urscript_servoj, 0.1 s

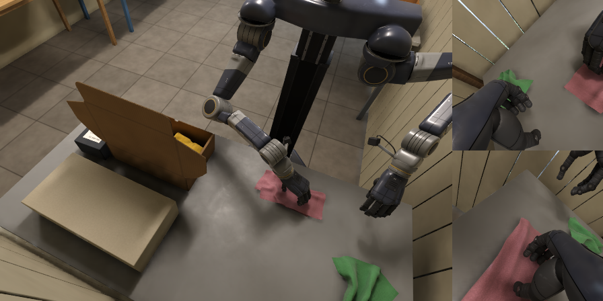R joints 8 46 -68 78 63 -65 -35, 418 117 801, 1 0 -100, 0 100 0, 45, tips 15 17 125, 21 77 125, 4 77 125, -13 78 122, -27 79 109. L joints 89 103 -114 117 73 -28 29, 410 338 902, 0 0 -100, -98 17 0, 40, tips 15 -19 124, 21 -74 125, 4 -74 125, -12 -75 122, -28 -77 110. Torso joints 549. Base. Camera 918 31 1642, -55 -21 -81, -40 91 4
servoj([0.1360, 0.8083, -1.1893, 1.3654, 1.0932, -1.1417, -0.6109]) # right
rq_move(134) # right
set_thumb([0.015, 0.017, 0.125]) # right
set_index([0.021, 0.077, 0.125]) # right
set_middle([0.004, 0.077, 0.125]) # right
set_ring([-0.013, 0.078, 0.122]) # right
set_little([-0.027, 0.079, 0.109]) # right
servoj([1.5614, 1.8038, -1.9843, 2.0478, 1.2678, -0.4937, 0.4976]) # left
rq_move(148) # left
set_thumb([0.015, -0.019, 0.124]) # left
set_index([0.021, -0.074, 0.125]) # left
set_middle([0.004, -0.074, 0.125]) # left
set_ring([-0.012, -0.075, 0.122]) # left
set_little([-0.028, -0.077, 0.110]) # left
set_torso([0.549])
set_base([0.000, 0.000, 0.0000])

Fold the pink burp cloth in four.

servoj([0.1354, 0.8029, -1.1903, 1.3573, 1.0918, -1.1347, -0.6189]) # right
set_thumb([0.015, 0.016, 0.125]) # right
set_little([-0.027, 0.080, 0.109]) # right
set_base([0.000, 0.000, -0.0003])
